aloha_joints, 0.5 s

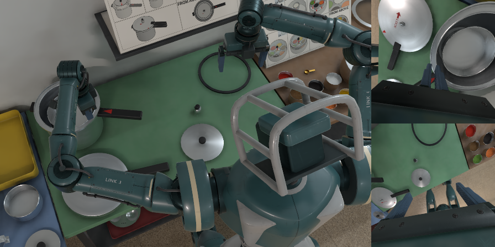R joints 129 10 -98 79 128 -97 68, 417 6 365, 0 0 -100, 0 -100 0, 110. L joints 98 74 -90 83 -86 102 122, 435 490 185, -7 -3 -100, 92 39 -7, 10. Torso joints 378. Base. Camera -318 295 1307, 51 -9 -86, -16 -99 0
[1.717, 1.297, -1.567, 1.446, -1.506, 1.779, 2.137, 0.09, 2.254, 0.173, -1.716, 1.373, 2.232, -1.689, 1.189, 1.00, 0.378, 0.000, 0.000, 0.000]

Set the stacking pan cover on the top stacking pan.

[1.736, 1.252, -1.583, 1.837, -1.435, 1.739, 2.296, 0.27, 2.253, 0.173, -1.716, 1.372, 2.232, -1.689, 1.189, 1.00, 0.378, 0.000, 0.000, 0.000]
